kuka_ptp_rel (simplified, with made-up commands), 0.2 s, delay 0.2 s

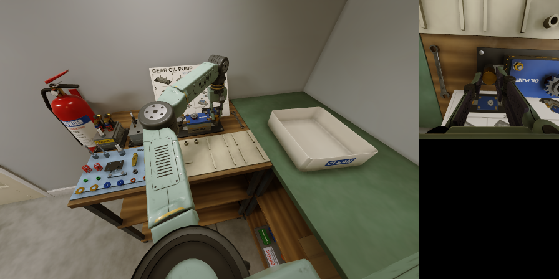R joints -10 100 85 60 83 99 130, 828 -233 81, 0 0 -100, 3 100 0, 27. Torso joints 599. Camera 234 -23 511, 68 -20 -70, -28 -96 0

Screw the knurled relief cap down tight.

PTP_REL {A1 0.01, A2 -0.03, A3 -0.04, A4 0.02, A5 0.05, A6 0.03, A7 3.69}
GRIP(17.3)
